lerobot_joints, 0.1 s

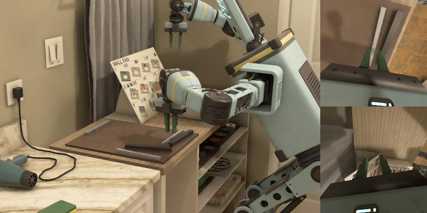R joints 156 29 -102 59 -68 107 -77, 611 -265 266, 1 0 -100, -96 -29 -1, 32. L joints 125 86 -82 130 97 -97 -51, 370 390 54, -1 0 -100, -100 8 1, 19. Torso joints 304. Base. Camera -333 2147 706, 38 -88 -28, -92 -39 0
{"right_j1.pos": 155.6, "right_j2.pos": 28.8, "right_j3.pos": -102.4, "right_j4.pos": 58.7, "right_j5.pos": -68.2, "right_j6.pos": 106.7, "right_j7.pos": -77.1, "right_grip.pos": 30, "left_j1.pos": 125.0, "left_j2.pos": 86.2, "left_j3.pos": -81.9, "left_j4.pos": 129.9, "left_j5.pos": 96.6, "left_j6.pos": -97.3, "left_j7.pos": -50.5, "left_grip.pos": 17, "t1.pos": 303.5, "forward.pos": 0.0, "left.pos": 0.0, "turn_left.pos": 0.0}

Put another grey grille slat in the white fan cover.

{"right_j1.pos": 155.6, "right_j2.pos": 28.8, "right_j3.pos": -102.4, "right_j4.pos": 58.7, "right_j5.pos": -68.2, "right_j6.pos": 106.7, "right_j7.pos": -77.1, "right_grip.pos": 30, "left_j1.pos": 124.2, "left_j2.pos": 86.3, "left_j3.pos": -82.4, "left_j4.pos": 130.1, "left_j5.pos": 95.8, "left_j6.pos": -96.4, "left_j7.pos": -50.6, "left_grip.pos": 17, "t1.pos": 303.5, "forward.pos": 0.0, "left.pos": 0.0, "turn_left.pos": 0.0}
